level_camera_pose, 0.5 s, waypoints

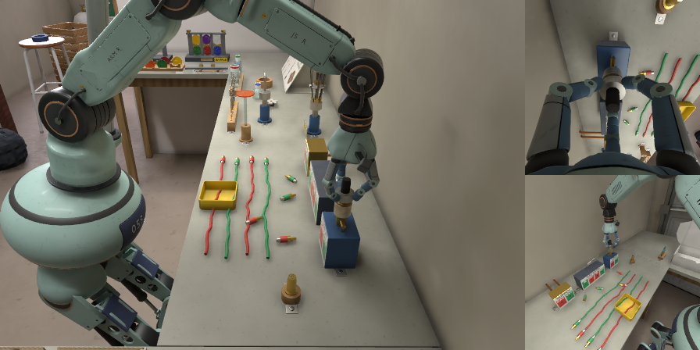R 176 442 663, 0 100 0, -89 0 46, 31, tips 0 -23 145, 21 11 146, -21 13 146. Camera 618, 0 52 86, 100 0 0
R544611416500600500411500546031t500500500i500500500m500500500

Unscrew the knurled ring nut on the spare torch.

R544610416500600500466500594049t500490501i508505500m492503500
